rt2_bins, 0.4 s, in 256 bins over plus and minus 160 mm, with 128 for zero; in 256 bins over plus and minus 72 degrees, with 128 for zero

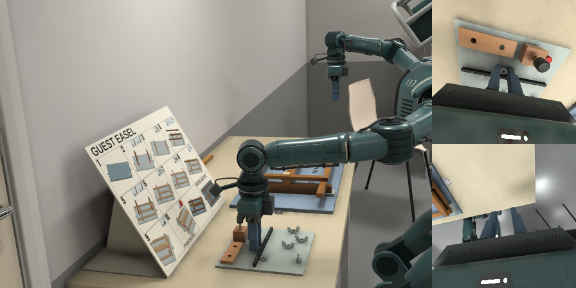R 361 -313 975, 0 -1 -100, -1 -100 1, 30. L 472 588 799, 0 0 -100, -1 -100 0, 16. Base. Camera 214 1632 1323, 30 -92 -26, -95 -29 -6

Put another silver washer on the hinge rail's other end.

0 128 128 128 128 128 128 187 122 94 158 128 128 128 255 128 128 128
